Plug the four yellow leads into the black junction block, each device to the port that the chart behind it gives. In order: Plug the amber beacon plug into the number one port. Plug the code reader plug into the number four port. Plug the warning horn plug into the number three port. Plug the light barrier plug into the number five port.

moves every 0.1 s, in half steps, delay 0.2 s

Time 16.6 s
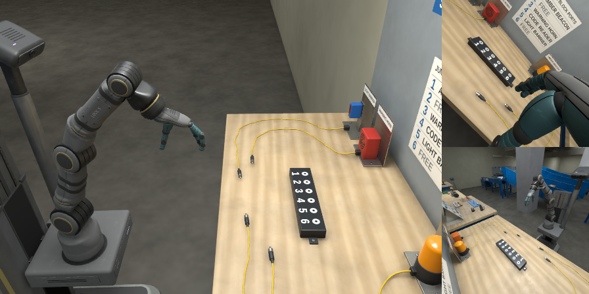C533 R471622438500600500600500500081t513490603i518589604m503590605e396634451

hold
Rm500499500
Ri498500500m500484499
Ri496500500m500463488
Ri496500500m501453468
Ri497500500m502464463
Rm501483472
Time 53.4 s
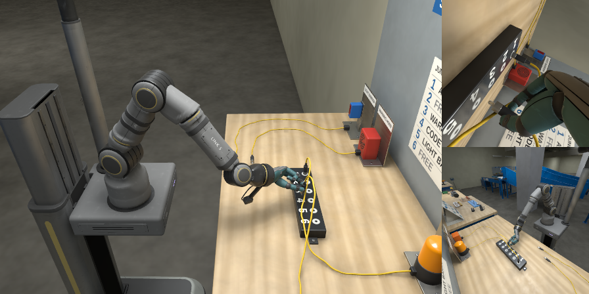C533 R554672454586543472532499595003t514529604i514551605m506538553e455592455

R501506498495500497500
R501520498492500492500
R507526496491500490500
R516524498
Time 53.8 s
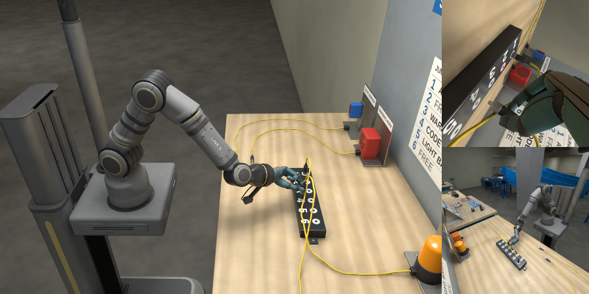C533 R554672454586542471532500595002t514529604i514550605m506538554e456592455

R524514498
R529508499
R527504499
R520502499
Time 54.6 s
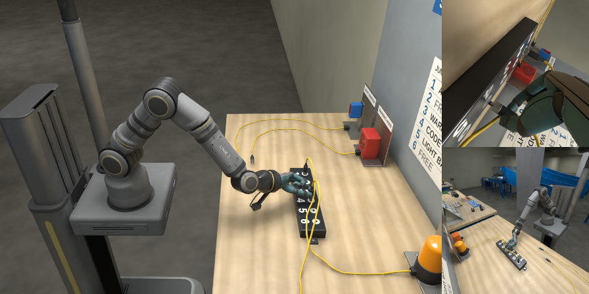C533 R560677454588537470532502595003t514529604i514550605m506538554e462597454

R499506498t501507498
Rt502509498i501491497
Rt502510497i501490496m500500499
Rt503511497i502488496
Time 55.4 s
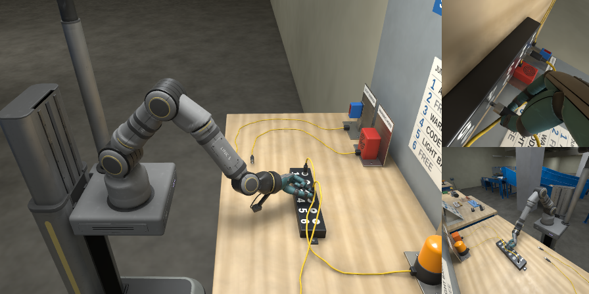C533 R560678454588537470532502595002t513529604i513550605m506538553e462597454

R499492498t500507498i501493498
Rt500505499i501494498
hold
Rt500506498m500500501
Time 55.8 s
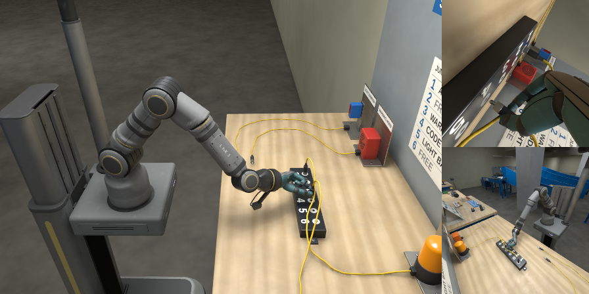C533 R560676454588537470532503595002t514529604i513550605m506538553e461596455

Rt500507498
hold
hold
R505502503492500500500
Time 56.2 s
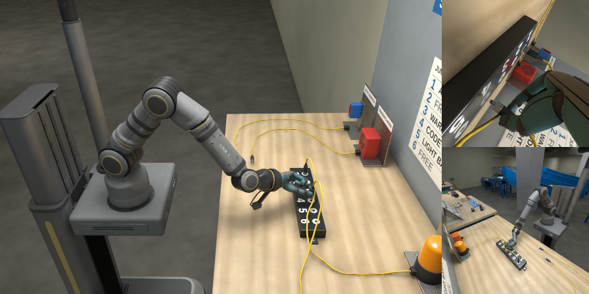C533 R560676454588537470532503595002t514529605i513550605m506537554e461596455

R507506504484500500500
R505506505484500500500
R502508501
R500510500
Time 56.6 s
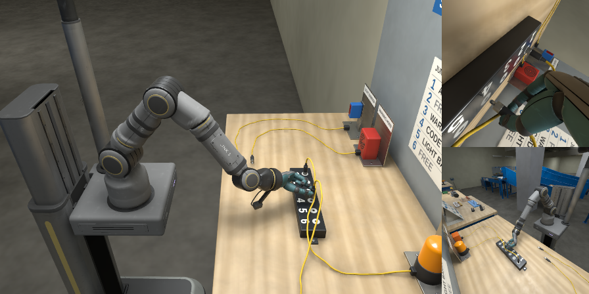C533 R561676454588535467532509594002t514529605i513550605m506537554e461596456

R499514498
hold
R499506498
Ri501493498
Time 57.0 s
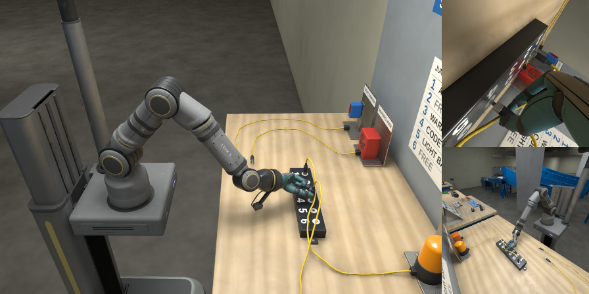C533 R561678454588534467532510594002t513529605i513550605m506537554e462597456

Rt501509497i502491497
Rt501510497i502490497m500500499
Rt501514496i502486495
R499506498t502520492i503480491
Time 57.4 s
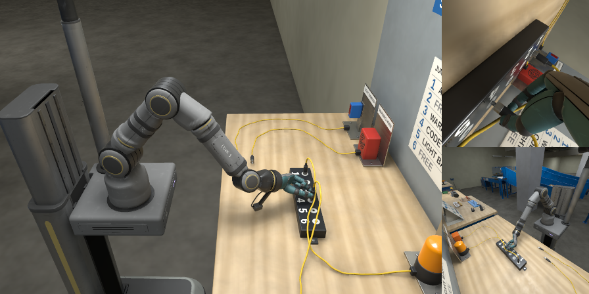C533 R561678454588534467532510594002t513529604i514550605m506537553e462597456

R499510496t503523490i504478489
R499514496t503523490i504477489
R498516494i503476488
Ri504477489
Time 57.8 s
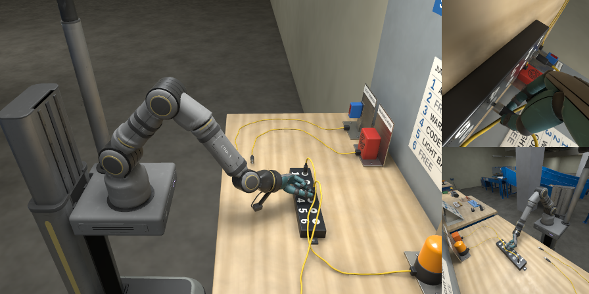C533 R560679454588534467531510594000t513531604i514549605m506537553e463598456

hold
hold
R501504496t504517493i503482492
R501498496501502504500t501506498i501494498
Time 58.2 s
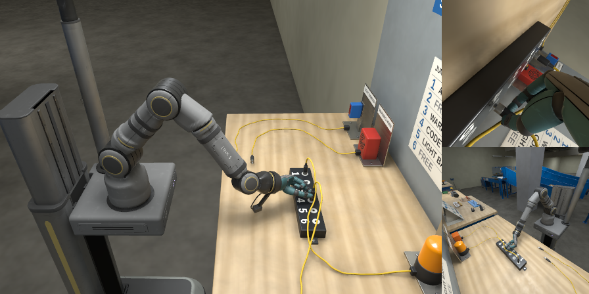C533 R560679454588534467531510594000t512531604i513549605m506537553e463598455

R503490495513504503500t500499500i499501500
R507482494525506502500t500498500
R509470496537506499500t500497500i498503500
R509466496537506500500t499497500i499502500
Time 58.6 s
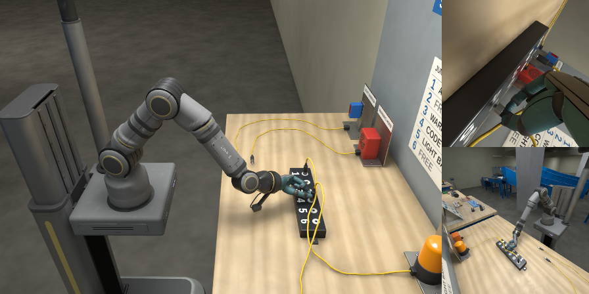C533 R560678454587538468534502594003t512529604i514551605m506537553e462597455

R505474497527504501500t499494500i498505500m500500501
R502486499515502500500t500494500i499505500m500499505
Rt501496500i499503500m500498506
Rm499499506
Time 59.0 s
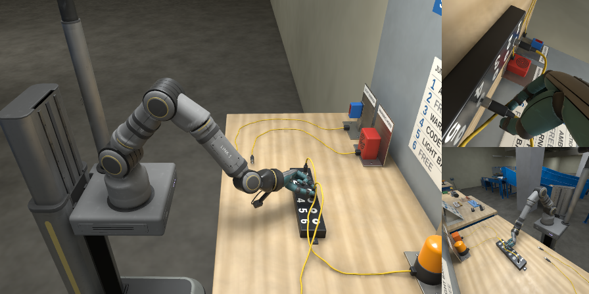C533 R561674453586542472536488593010t512524604i513555605m506537554e461597453

Rm499500505
Rt500503500i500498500
R502502499t500505500i500496500
R504504499i500496500m500501501
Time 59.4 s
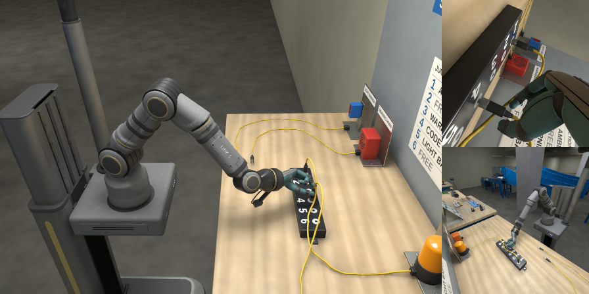C533 R561674454586542472536488593011t513523604i513556605m505536561e461597453

Rt500504500i500495500
Rt500503500i500495500
Rt500501500i501495500
Rt500498500i501495500
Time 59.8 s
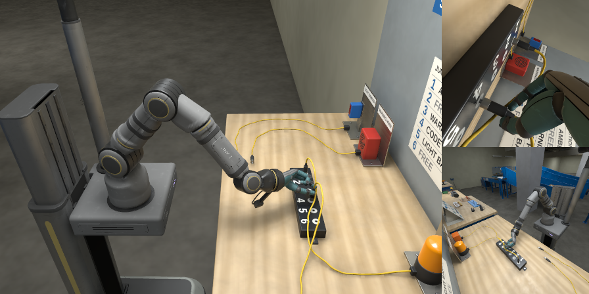C533 R562675454586542472536488593004t513528604i513551605m505537562e462597453

Ri500495500
Rt500501500i500499500
Rt501506499i501496498m500500499
Rt501507498i501495497m500500497
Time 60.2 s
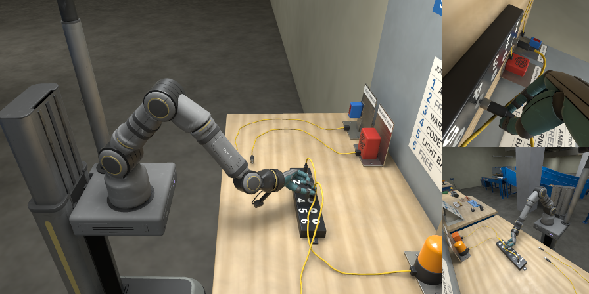C533 R562675454586542472536488593003t512526604i513547606m505537562e462597453

Ri501495498
Rt501506499i501495499m500500497
Rt501505499i501495499m500500497
Rt500502500i500497499m500500499
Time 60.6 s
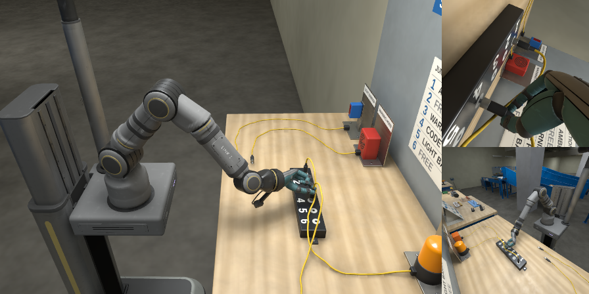C533 R562675454586542472536488593000t512529604i514546605m505537559e462597453

Rt500500499i500500499m500500502
Rt500499500i500501500m500500502
Rt500498500i500502500
Rt501498500i500502500
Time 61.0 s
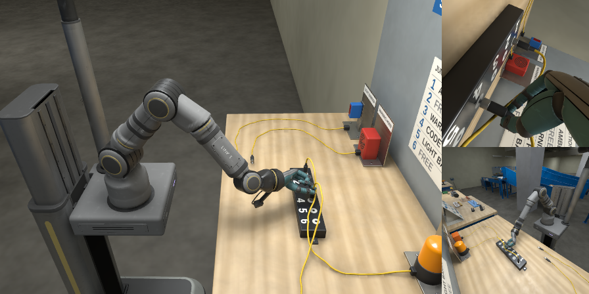C533 R562675454586542472536488593002t512527604i514548605m505537560e462597453

Rt501497500i500503500
Rt500496500i499504500
Rt500497500
Ri499505500m500500501
Rm500500502
Ri500504500
